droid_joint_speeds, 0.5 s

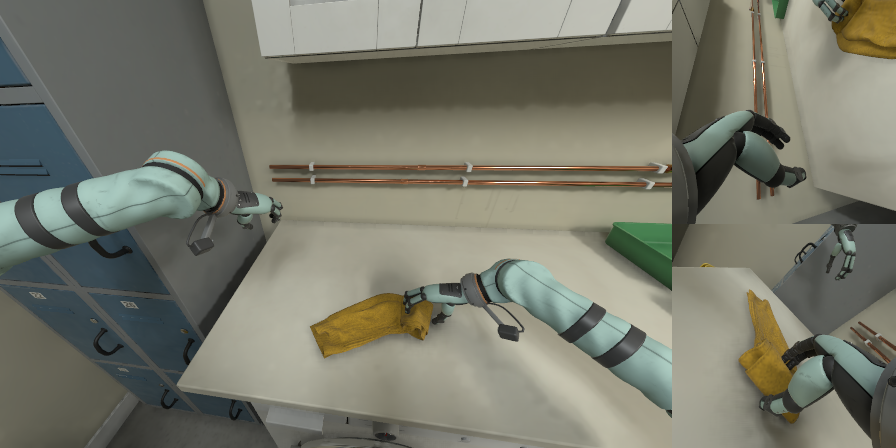R joints 59 47 -45 92 119 -66 -26, 519 -67 22, 3 26 -97, 11 96 26, 50, tips 12 8 105, 18 71 105, 3 71 105. L joints 73 94 -44 123 90 -67 18, 524 297 225, 47 34 -81, -67 74 -8, 39, tips 12 -13 105, 18 -65 105, 3 -65 106. Torso joints 214. Base. Head 15 24. Camera 167 24 481, 81 23 -54, 25 -97 -4

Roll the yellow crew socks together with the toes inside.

[-0.08, -0.04, 0.07, -0.03, 0.04, 0.07, -0.12, 0.75, 0.004, 0.049, -0.010, -0.001, -0.035, -0.006, 0.000, -0.021, -0.004, 0.00, 0.00, 0.00, 0.00, 0.00, 0.00, 0.00, 0.51, 0.000, 0.000, 0.000, 0.000, 0.000, 0.000, 0.000, 0.000, 0.000, 0.000, 0.000, 0.000, 0.000, 0.00, 0.00]
